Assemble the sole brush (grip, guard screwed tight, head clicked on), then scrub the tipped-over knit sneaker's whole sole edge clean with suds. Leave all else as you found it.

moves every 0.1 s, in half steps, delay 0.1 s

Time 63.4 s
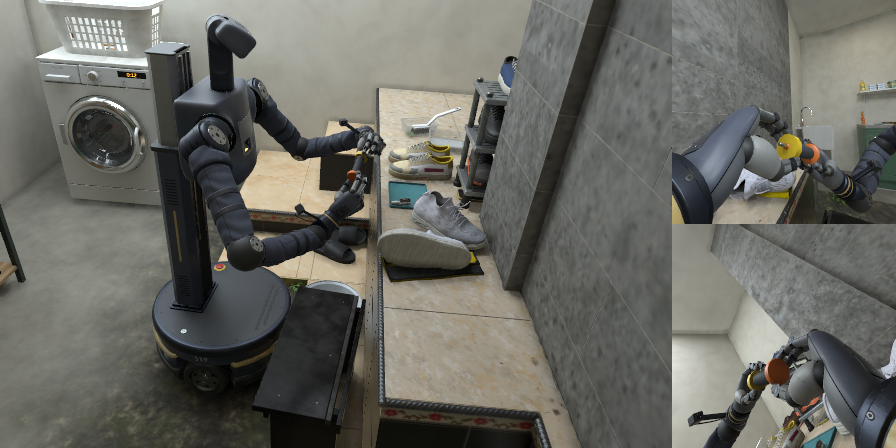C532 R524674597527463589567441455033t512520624i525570626m506567625r490543556l478542551e454685505 L531665619472537411456577545032t519479625i525430625m505433625r490457556l478458551e475701711

hold
L500500500t492459483
R500500500502500507500 L500500500498504493500
R500500500503498509500i495475491m499482492 L498500499495506488500
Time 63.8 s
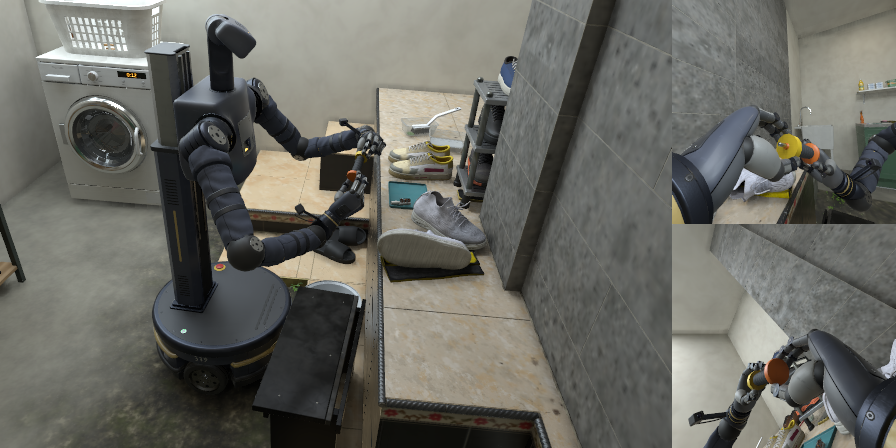C532 R524674597527463589568442455033t514520624i526570626m506567625r490543556l478542551e454685505 L531665619472537411456577546032t519478624i525430625m505433625r490457556l478458551e476701711

R501498498505496512500 L498498499496506486500
R500498500505496512500 L500500500496506486500
hold
hold
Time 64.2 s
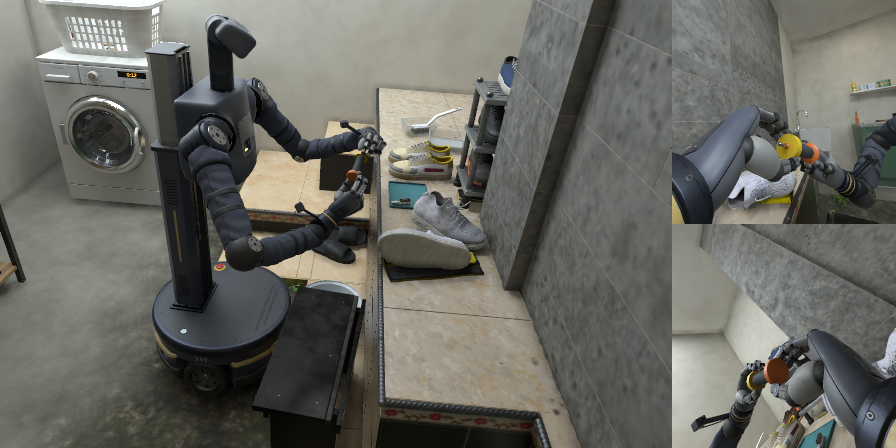C532 R524674597528463589572447455033t514520624i525570626m505566625r490543556l478542551e453684505 L531665619472537411464581545032t518478624i525430625m505433625r490457556l478458551e476702708

Lt492459483
hold
L498500499501500498500
R500500500499502496500 L498500499504496508500
R500498500498506487500t513534489i496480494m501488495 L498500499505492516500t491459483e496490526
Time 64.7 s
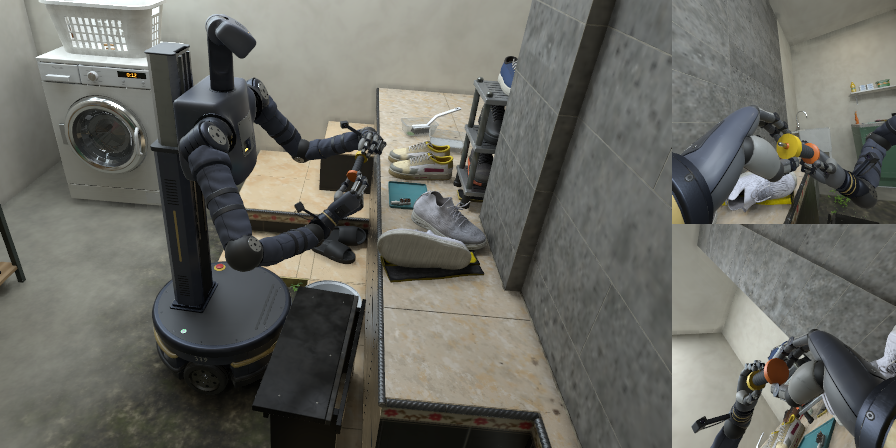C532 R524674596528463589571446455033t514520624i525570626m504566625r490543556l478542551e453684504 L531665619472537411463581545032t517478624i525430625m505433625r490457556l478458551e476702708

R500498500499504491500t504512498i498493499m500496499 L499500502505494512500
Rt498499500i500501500m500501500 L499500502
Rt499498500i500502500m499502500 Lt498461484m500522490
Rt501497500i501504500m500506501 Lt507462486m500524489
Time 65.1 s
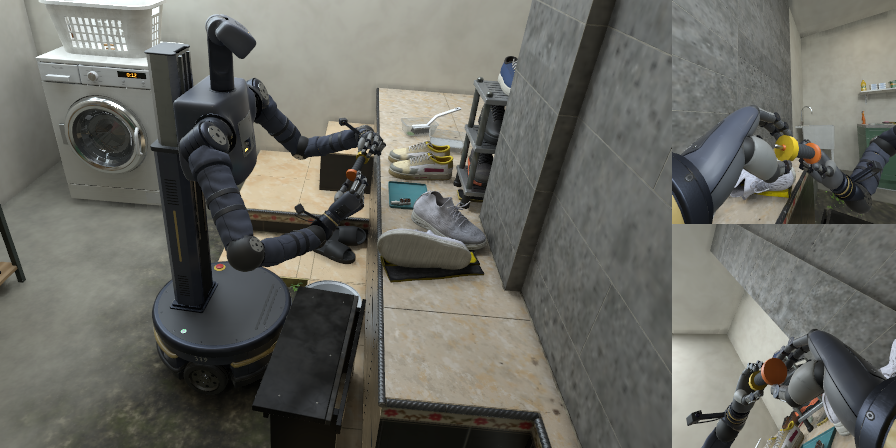C532 R524674597528463589567441454035t512518624i524571626m505565624r490543556l478542551e454685505 L531665619473537411455577546030t503477623i525432625m506430625r490457556l478458551e475701712

Rt503498500i501505500m500506501 Lt513463487i496516495
R500498500500500500500t504494499i500510499m501513500r500498504l500498504
Rt505494499i499509499m501512500l500499503 Lt515462486
Rt505496500i499506500m501509500r500498507l501498506
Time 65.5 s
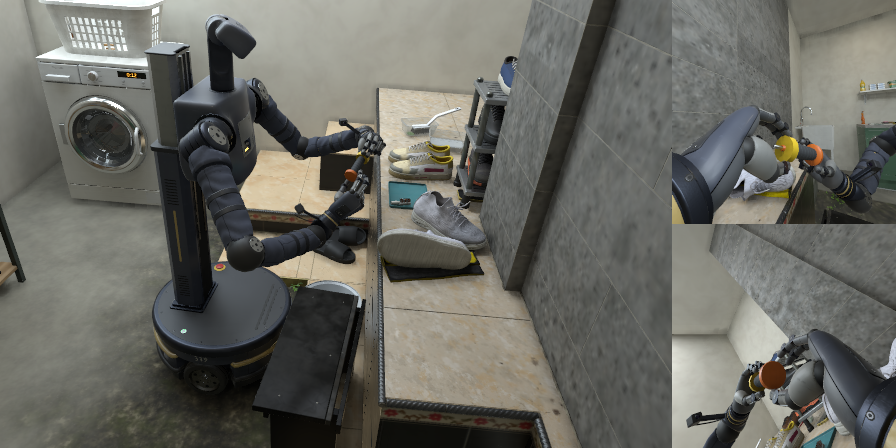C532 R524674597528463588567442454052t512510624i525579625m505576625r490542558l478541553e453685505 L531665619472537411455577546030t503477623i525433625m509431625r490457556l478458551e475701712

Rt503500500r500500504l501500503 Lt516461485i497517494
R499502497t500502501i499500500m501501500r500500504l500500503
R496506486t499503501r500500502l500500502 Lt516460485i496518494
R490514472r500500502
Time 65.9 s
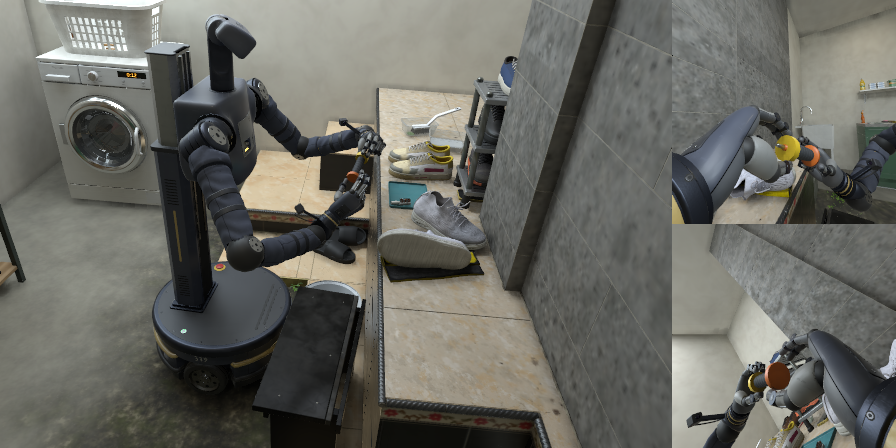C532 R524674596528463588567442454058t516509624i524583625m506582625r490541563l478540557e453685505 L531665619473538411456577546031t507478624i526432625m509431625r490457556l478458551e476701712

R482522450r500500502 Lt515459484i496519494
R479528435l500500501e470476469
R481524441r500499501
R487516462
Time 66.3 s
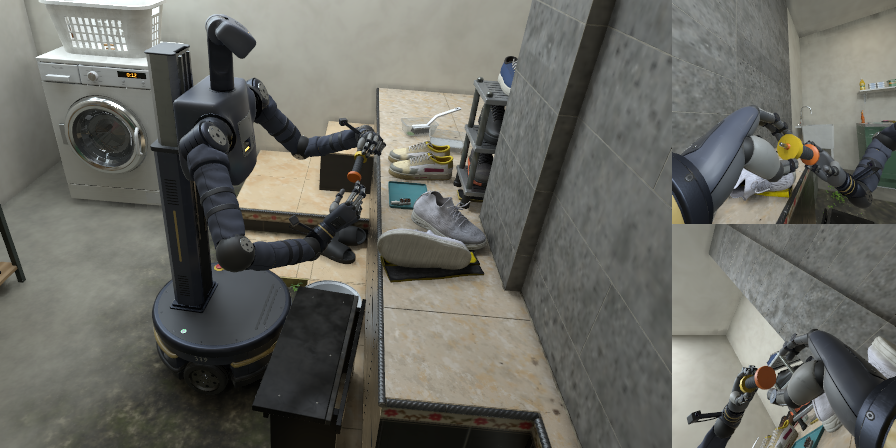C532 R521679584528463588567442454056t515511625i523582625m506582625r490541566l478540559e448682500 L531665619473538411456577546033t516479625i525430625m508433624r490457556l478458551e476700712

R493508483 Lt504457483i497521493m497520491
Rl501499501
R500500500
hold
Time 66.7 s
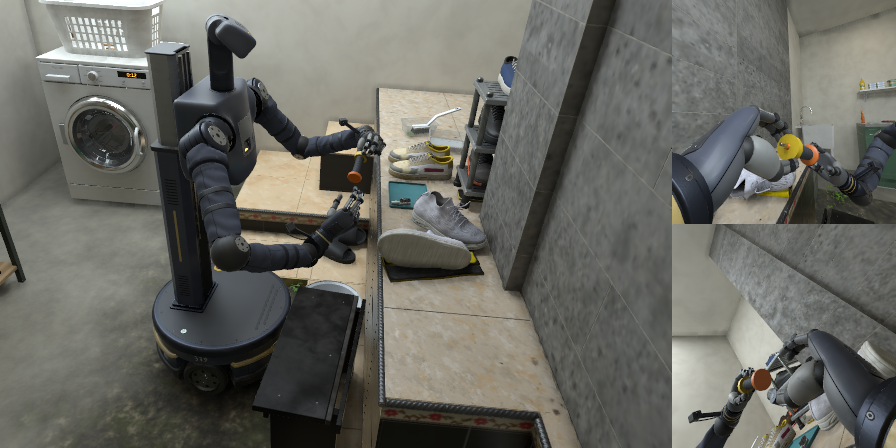C532 R519680581528463588567442454056t515511625i523582625m506582625r490540566l479539560e446680498 L531665619473538411456577546032t516479625i525430625m506434624r490457556l478458551e476700712

L499496502499500502500
L503486509503496509500
L510478522508490521500
L527482540525476535500
